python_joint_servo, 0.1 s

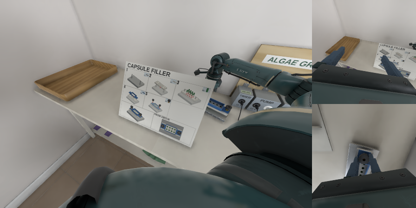R joints 58 81 -58 89 -95 90 -43, 409 -519 934, -1 -1 -100, 76 -65 0, 29. L joints 98 54 -35 123 -97 86 23, 413 173 1360, 82 -46 -35, -56 -79 -26, 110. Torso joints 396. Base. Head -26 43. Camera 103 -36 1329, 65 -32 -69, -44 -90 0
right.servo_j([1.007, 1.415, -1.016, 1.557, -1.664, 1.575, -0.743])
right.gripper.move(0.029)
left.servo_j([1.708, 0.949, -0.608, 2.141, -1.700, 1.498, 0.405])
left.gripper.move(0.110)
torso.move(0.396)
base.move(0.000, 0.000, 0.000)
head.move(-0.457, 0.759)

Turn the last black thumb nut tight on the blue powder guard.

right.servo_j([1.063, 1.418, -1.080, 1.552, -1.651, 1.569, -0.347])
right.gripper.move(0.024)
